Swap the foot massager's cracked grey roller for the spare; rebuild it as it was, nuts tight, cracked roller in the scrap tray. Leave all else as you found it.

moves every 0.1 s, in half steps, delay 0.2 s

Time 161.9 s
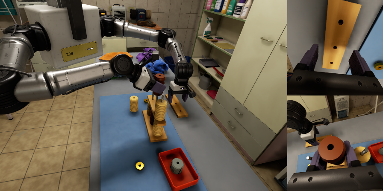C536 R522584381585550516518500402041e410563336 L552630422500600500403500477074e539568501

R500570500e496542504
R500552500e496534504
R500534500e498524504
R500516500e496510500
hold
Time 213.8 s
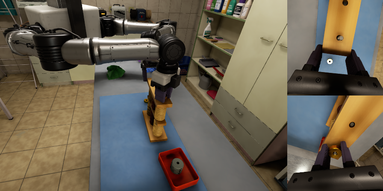C536 R522585364500600500565500576027e440543359 L515591404509587451402500482057e540555503

R500500500500530500500
R500500500500524500500
R500500500500510500500
hold
hold
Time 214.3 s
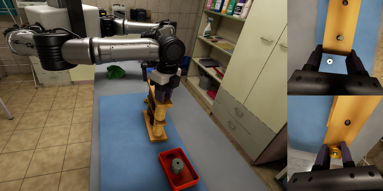C536 R522585364500600500575500566027e440543359 L515591404509587451402500482057e540555503

R500500500500516500500
R500500500500530500500
R500500500500524500500
R500500500500510500500
hold
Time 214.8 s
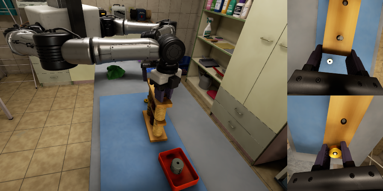C536 R522585364500600500584500555027e440543359 L515591404509587451402500482057e540555503

hold
R500500500500516500500
R500500500500530500500
R500500500500524500500
R500500500500510500500
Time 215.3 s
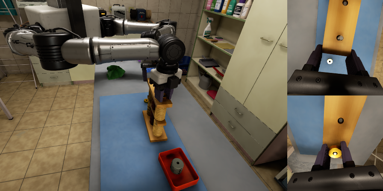C536 R522585364500600500587500550027e440543359 L515591404509587451402500482057e540555503

hold
hold
R500500500500502500500
hold
R500500500500504500500
R500500500500510500500
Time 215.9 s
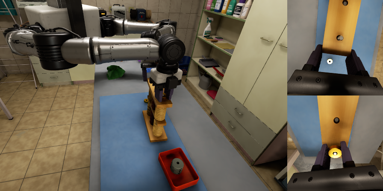C536 R522585364500600500592500540027e440543359 L515591404509587451402500482057e540555503

R500500500500546500500
R500500500502584500500
R500500500502606500500
R500500500500614500500
R500500500500616500500
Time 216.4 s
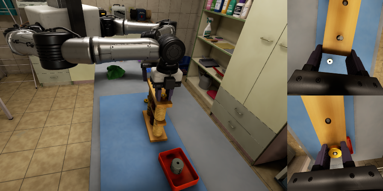C536 R522585364500600500600500509027e440543360 L515591404509587451402500482057e540555503

R500500500502616498500
R500500500500616498500
R502500500500616500500
R502500500502616498500
R500500500500618498500
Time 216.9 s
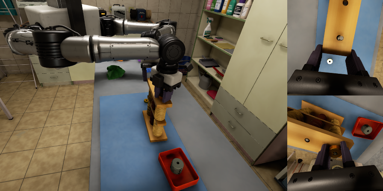C536 R522585364500600500567500426027e440541360 L515591404509587451402500482057e540555503

R500500500500616498500
R502500500500616498500
R502500500500616498500
R500500500500616498500
R500500500500616498500
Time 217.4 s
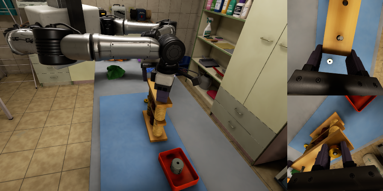C536 R522585364500600500460500408027e441540360 L515591404509587451402500482057e540555503

R500500500500616498500
R500500500500616498500
R502500500500616498500
R502500500500616500500
R500500500500616498500
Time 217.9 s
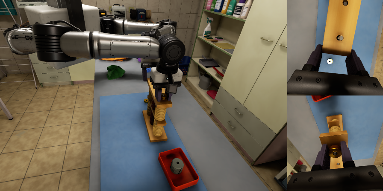C536 R522585364500600500401500488027e440538361 L515591404509587451402500482057e540555503

R500500500500616498500e498482502
R500500500500610500511
R500500500500574500500
R502500500500534498500
R500500500500484500500 L496500500
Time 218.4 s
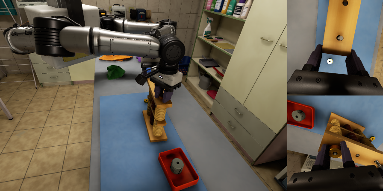C536 R522585365500600500437500578027e440535362 L515591404509587451402500482058e540555503

L498500500500500500500
hold
hold
hold
R500500500500454500500
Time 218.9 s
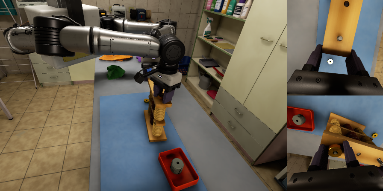C536 R522585365500600500438500579038e440535362 L515591404510587451402500482057e540555503

R500500500500408500500
R500500500500386500500
R500500500500384500500
R500500500502384500500
R500500498500390500462
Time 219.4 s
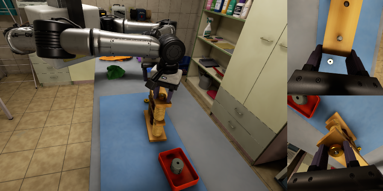C536 R522585365500600500404500528038e440537361 L515590404510587451402500482057e540555503

R498500500500432500500
hold
hold
R500500500500504500500
hold
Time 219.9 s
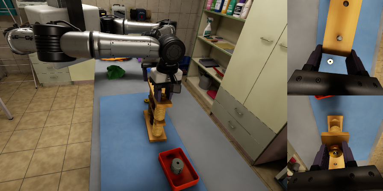C536 R522585364499600500405499467030e440539360 L515591404509587451402500482057e540555503

R500500500500512500500
R502500500500542500500
R502500500500570500500
R502500502500562498500
hold
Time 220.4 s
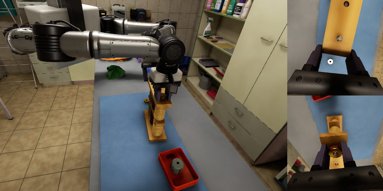C536 R521585364499600500402499482029e440538360 L516591404510587451402500481058e540555503

hold
hold
R500500500500500500500 L500500500500500500500
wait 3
R500500502500500500517 L500500502500500500517
hold
hold
